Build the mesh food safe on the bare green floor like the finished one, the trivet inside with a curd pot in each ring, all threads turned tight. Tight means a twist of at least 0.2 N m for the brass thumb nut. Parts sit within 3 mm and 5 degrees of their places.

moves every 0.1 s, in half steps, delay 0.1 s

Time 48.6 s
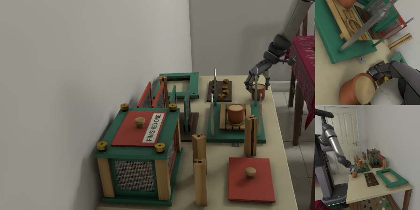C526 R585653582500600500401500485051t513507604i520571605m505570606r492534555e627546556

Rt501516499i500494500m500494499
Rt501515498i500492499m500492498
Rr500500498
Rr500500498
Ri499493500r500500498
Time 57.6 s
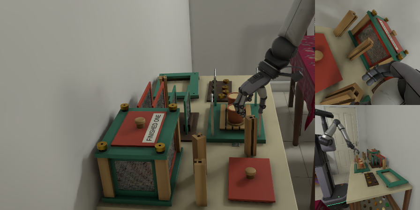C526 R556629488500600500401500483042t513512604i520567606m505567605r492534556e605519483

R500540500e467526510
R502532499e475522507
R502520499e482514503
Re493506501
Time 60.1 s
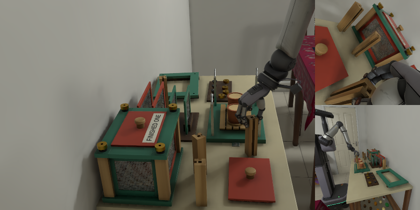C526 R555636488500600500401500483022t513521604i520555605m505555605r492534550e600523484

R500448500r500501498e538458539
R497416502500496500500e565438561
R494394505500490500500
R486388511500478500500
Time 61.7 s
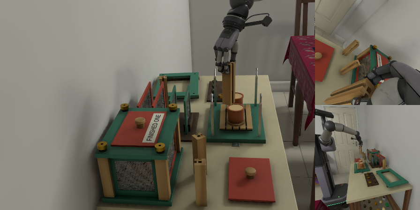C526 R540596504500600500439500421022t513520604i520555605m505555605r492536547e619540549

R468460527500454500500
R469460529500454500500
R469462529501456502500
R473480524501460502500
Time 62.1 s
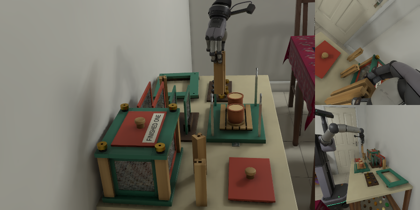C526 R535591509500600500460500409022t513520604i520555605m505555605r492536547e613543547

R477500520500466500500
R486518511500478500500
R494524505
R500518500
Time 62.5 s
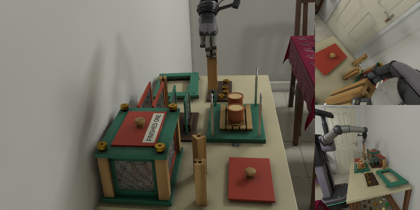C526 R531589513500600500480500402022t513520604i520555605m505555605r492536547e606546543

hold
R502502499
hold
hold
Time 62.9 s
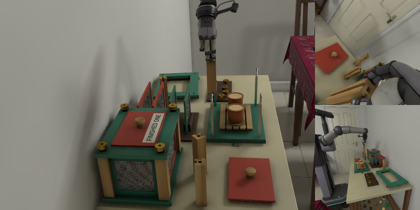C526 R530592513500600500481500402022t513520604i520555605m505555605r492536547e605547543

hold
hold
R502496496
R504496495
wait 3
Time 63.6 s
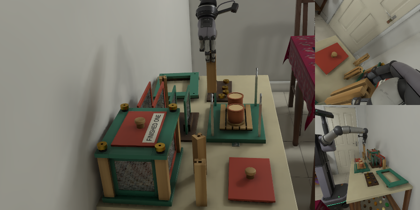C526 R530592513500600500481500402022t513520604i520555605m505555605r492536547e605547543

R502502499501500502500
R502506499
R502510499t500513497
R502516496
R502526496
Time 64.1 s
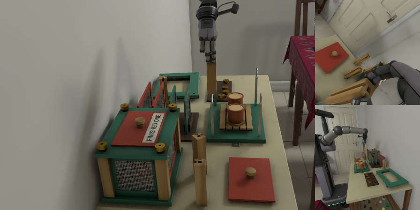C526 R530593513499600500481500402022t513520604i520555605m505555605r492536547e606547543

R500536497
R502542499
R502542499
R503528498
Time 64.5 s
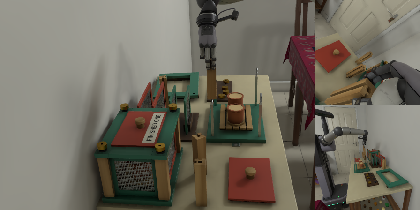C526 R530600513499600500481500402022t512521604i520555605m505555605r492536547e605549544

R502514499
hold
hold
hold
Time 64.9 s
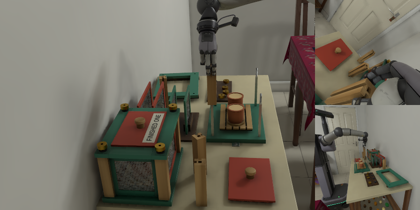C526 R530603513499600500481500402022t512521604i520555605m505555605r492536547e605550545

R502518496500502500500
R502540496
R502564496501502502500
R502574499501502502500
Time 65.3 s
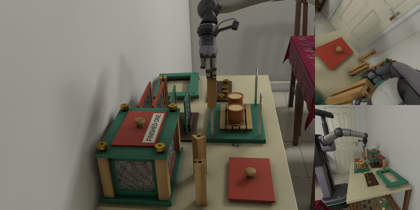C526 R530608513499600500480500402022t512520604i520555605m505555605r492536547e605552545

R502578499
R503580498500504500500e489540506
R503576498
R503572498
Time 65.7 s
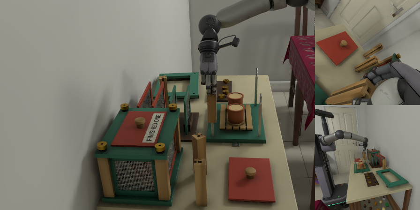C526 R530620513499600501479500402022t512521604i520555605m505555605r492536547e604556546

R503558498
R503542498t503513497
R503528498
R503520498
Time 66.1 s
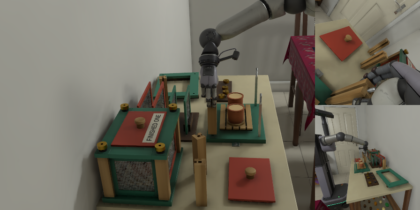C526 R530630513499600500478500402022t512521604i520555605m505555605r492536547e602562546

R503512498
hold
hold
hold
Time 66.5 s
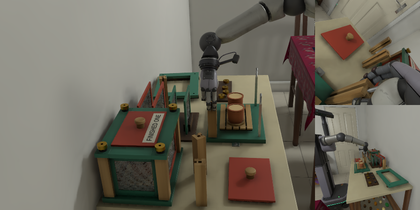C526 R530633513499600501478500402023t512520605i520555606m505556605r492536547e602563545

Rt502510498i499495499m500496498
Rt501503500i500498500m500498500
Rt500499500i500501500m500501500
Rt500498500i500502500m500502500
Rt500497500i500503500m500503500
R502498499t500496500i500504500m500504500
Rt501496500i500506500m500506500r500499504
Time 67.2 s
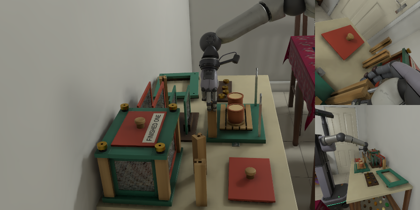C526 R531633513499600501478500402028t511517605i520558606m505558606r492536547e602563545

Rt501498500
Rt501500500r500500505
Rr500499505
R502494499t500499500i500501500m500501500
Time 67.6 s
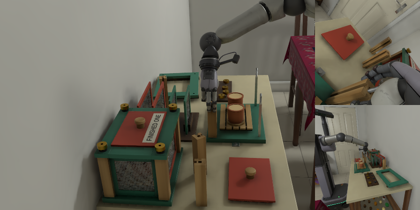C526 R531633513499600501478500402036t512515605i520563606m505563606r492535552e602563545

R502472499t500499500r500499503
R502442496501502502500t500497500i500503500m500503500
R498410484501508502500
R493396468500516500500
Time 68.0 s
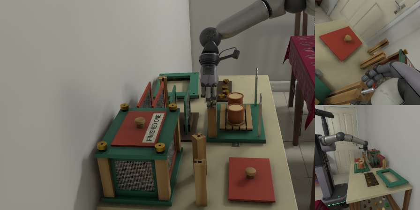C526 R530625512498600501477500403040t512513605i520565606m505566606r492534555e603559546

R483414445500528500500
R478448426499540498500
R474480414499546498500
R471498411498548501500
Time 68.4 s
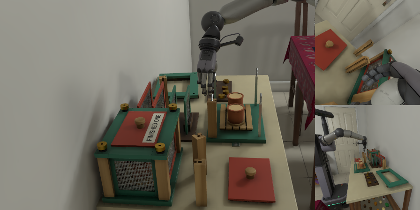C526 R527614504499600501460501408041t512512605i520566606m505567606r492534555e604552544

R471504411498548501500e476466456
R471506411498548501500
R471504411498548501500
R473506410500548500500
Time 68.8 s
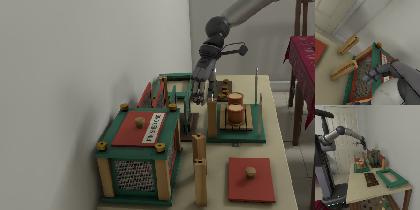C526 R521615487499600500433500426042t512512605i520566606m505567606r492534555e598543533

R473506410500548500500
R474510414500548500500
R477528424498542501500
R481548439498534501500
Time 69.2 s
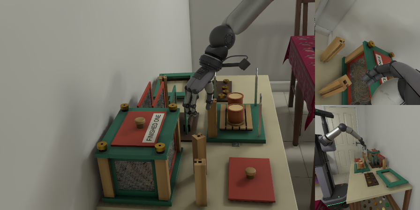C526 R516617472500600501415500447042t512512605i520566606m505567606r492534555e593535513

R489556463500522500500
R494550482
R501530494
R502514499
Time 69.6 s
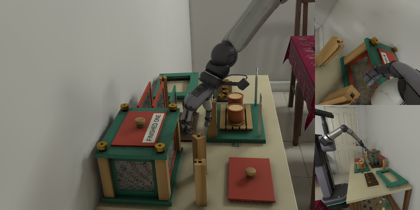C526 R515625467500600500410500456042t512512605i520566606m505567606r492534555e589536503

hold
hold
hold
R503512500
R501526502498500501500
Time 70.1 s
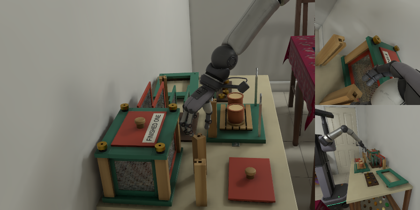C526 R515626467500600500410500456042t512512605i520566606m505567606r492534555e589537503

R501538502
R500542500
R502538499
R502532499500500500500
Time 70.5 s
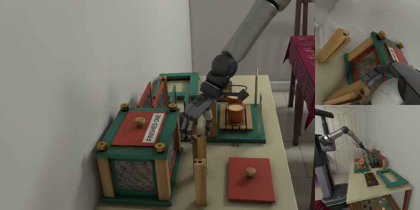C526 R515633468500600500410499456042t512512605i520566606m505567606r492534555e587541503

R503520500
hold
hold
Rt500505500i500495500m500495500
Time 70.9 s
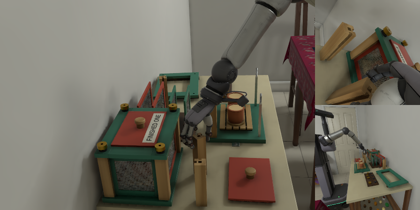C526 R515636468500600500410500456042t512512605i520566606m505567606r492534555e586543502

Rt500506500i500494500
Rt500506500i500494500m500494500
Rt500505500i500494500m500494500
Rt500505500i500494500m500494500
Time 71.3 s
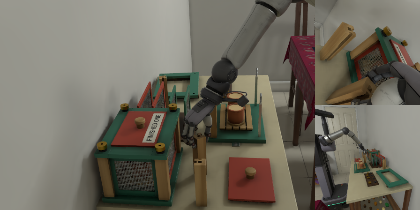C526 R515637468500600500410500456028t512519605i520559606m505560606r492534555e586543502

Rt500505500i500493500m500494500
Rt500500499i500498500m500494500
Rt501505499i500497499m500498499
Rt501511497i499495498m500497498r500500498
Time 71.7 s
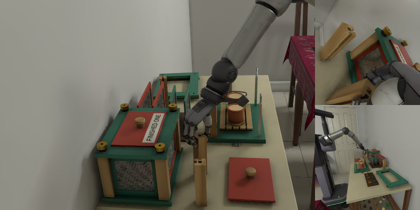C526 R515636468500600500410499456024t512518605i520556606m505555606r492534555e586543502

Rt501516496i499494498m500496497
Rr500500497
Ri499493498m500495498
Rm500494498r500500498
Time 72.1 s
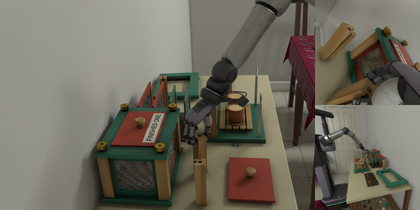C526 R515637468500600500410500456022t512521604i520555606m505556605r492534553e586543502

Rr500500498
hold
Rt502513497r500500498
R502494499
R502474499r500500498
R503446500500498500500
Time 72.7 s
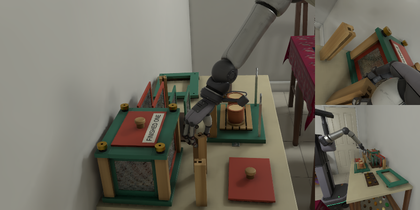C526 R515636468500600500410500456022t512521604i520555605m505556605r492534550e586543502

R509416505500496500500
R523394513500490500500r500501499
R540388525500482500500
R558394539500472500500
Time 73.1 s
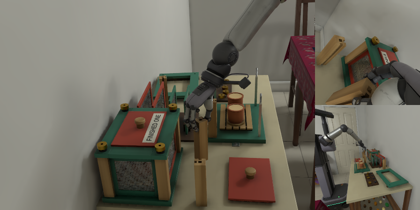C526 R517622469500600500412499452022t513521604i520555605m505556605r492534548e590536506

R573412552500464500500
R582426560500458500500r500501499
R587438564502456499500
R590444564502454499500
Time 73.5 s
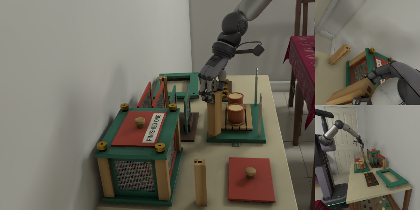C526 R529607478499600500424499435022t513521604i520555605m505556605r492535547e602529524

R592448563502454499500
R592448563502454499500
R591448566500454497500
R591448566500454497500
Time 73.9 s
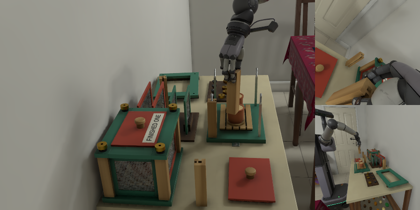C526 R544598489499600500444500417022t513521604i520555605m505556605r492536547e616532542

R590448564500454497500
R589452563502454499500
R580470557502458499500
R568492549502466499500
